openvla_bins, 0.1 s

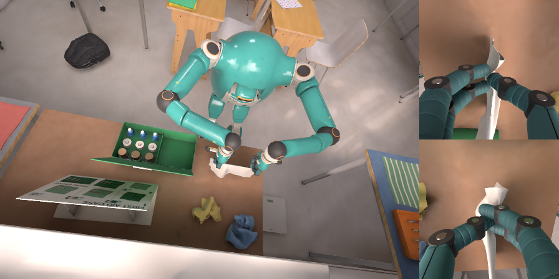R 38 107 944, -20 42 89, 14 -88 45, 0, tips 0 -1 142, 12 -4 144, -12 7 144. L 221 141 967, -19 42 89, -13 88 -45, 0, tips 0 7 143, 12 -7 145, -12 -5 144. Base. Camera 1028, 18 -43 -89

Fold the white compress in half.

128 128 128 128 128 128 0 128 128 128 128 128 128 128 128 128 128 128 128 128 128 128 0 128 128 128 128 128 128 128 128 128 128 128 128
